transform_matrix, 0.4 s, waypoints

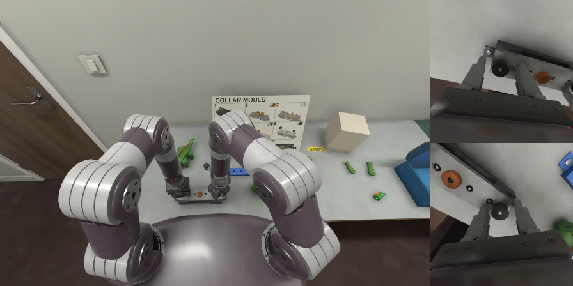R 316 -29 63, 0 0 -100, 73 -68 0, 47. L 315 142 63, 0 0 -100, 10 -99 0, 56. Base. Camera 14 -1 906, 57 -2 -82, -3 -100 0
right matrix: 0.682 0.731 0.002 0.316 0.731 -0.682 0.001 -0.029 0.002 0.001 -1.000 0.063; gripper: 0.047
left matrix: 0.995 0.102 -0.003 0.315 0.102 -0.995 0.005 0.142 -0.002 -0.005 -1.000 0.063; gripper: 0.056
base: 0.000 0.000 0.000

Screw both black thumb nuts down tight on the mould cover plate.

right matrix: 0.605 0.796 0.001 0.315 0.796 -0.605 0.001 -0.029 0.001 0.000 -1.000 0.063
left matrix: 0.995 0.103 -0.003 0.314 0.103 -0.995 0.005 0.144 -0.003 -0.006 -1.000 0.090
